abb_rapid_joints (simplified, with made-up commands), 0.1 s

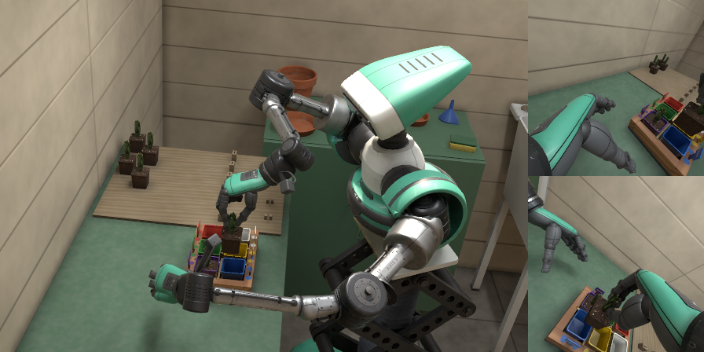R joints 125 3 -91 94 69 -99 101, 487 105 1060, 16 -4 -99, 96 -24 16, 7, tips 15 32 124, 24 57 126, 7 52 124, -10 43 56, -22 42 51. L joints 82 43 -51 56 116 -85 -13, 606 218 983, -42 -55 -72, -79 61 0, 96, tips 15 12 123, 21 -106 124, 4 -106 125, -13 -107 122, -28 -104 102. Torso joints 196. Base. Camera 775 1342 1964, -24 -82 -52, -97 23 7
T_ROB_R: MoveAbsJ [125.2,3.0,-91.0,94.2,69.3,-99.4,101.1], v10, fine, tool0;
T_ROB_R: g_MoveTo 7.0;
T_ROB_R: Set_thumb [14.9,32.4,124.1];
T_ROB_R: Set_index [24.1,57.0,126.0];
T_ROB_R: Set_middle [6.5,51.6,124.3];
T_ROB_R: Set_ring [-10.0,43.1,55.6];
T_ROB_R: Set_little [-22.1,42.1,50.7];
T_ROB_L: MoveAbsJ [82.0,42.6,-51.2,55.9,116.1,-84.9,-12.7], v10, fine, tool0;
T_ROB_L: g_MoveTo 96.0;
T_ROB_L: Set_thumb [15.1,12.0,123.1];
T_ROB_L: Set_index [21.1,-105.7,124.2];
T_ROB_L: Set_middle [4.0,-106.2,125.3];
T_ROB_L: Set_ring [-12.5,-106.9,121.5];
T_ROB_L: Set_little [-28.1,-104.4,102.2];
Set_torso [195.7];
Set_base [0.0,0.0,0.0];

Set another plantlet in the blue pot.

T_ROB_R: MoveAbsJ [122.4,1.6,-92.9,95.7,67.0,-98.6,104.6], v300, fine, tool0;
T_ROB_R: g_MoveTo 0.0;
T_ROB_R: Set_thumb [15.9,43.1,121.1];
T_ROB_R: Set_index [22.4,49.4,123.4];
T_ROB_R: Set_middle [6.2,48.2,122.5];
T_ROB_R: Set_ring [-10.2,43.3,55.5];
T_ROB_R: Set_little [-21.7,42.1,50.6];
T_ROB_L: MoveAbsJ [82.0,42.7,-51.2,56.0,116.1,-84.8,-12.6], v10, fine, tool0;
Set_base [0.2,-0.1,0.0];
